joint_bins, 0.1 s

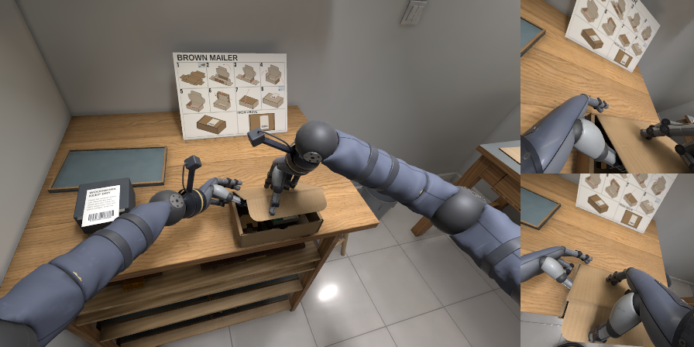R joints 77 11 -67 83 54 -98 83, 587 23 971, -21 24 -95, 92 -29 -28, 94, tips 16 -7 124, 24 102 125, 7 103 125, -10 40 66, -21 39 60. L joints 81 41 -102 78 139 -20 35, 653 78 916, -10 -92 -37, -94 -3 35, 96, tips 15 10 124, 24 -102 126, 6 -102 125, -10 -40 66, -21 -39 60. Torso joints 655. Base. Camera 229 212 1437, 66 -28 -70, -29 -95 11

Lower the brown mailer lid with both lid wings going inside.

128 128 128 128 128 128 128 211 128 128 128 128 128 128 128 128 128 128 128 128 128 128 128 128 128 127 127 129 126 131 251 128 128 128 128 128 128 128 128 128 128 128 128 128 128 128 128 128 128 128
